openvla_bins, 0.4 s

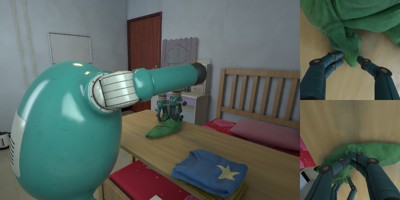R 162 112 1053, 2 94 34, -80 22 -56, 0, tips 0 -7 146, 12 5 148, -12 5 147. L 87 140 1236, -1 97 24, -58 19 -79, 32, tips 0 25 146, 12 -24 147, -12 -24 147. Base. Camera 1273, 1 -97 -24

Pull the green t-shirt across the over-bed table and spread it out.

128 128 128 128 128 128 0 128 128 128 128 128 128 128 128 128 128 131 129 128 128 128 65 128 128 128 128 128 128 128 128 128 128 128 128
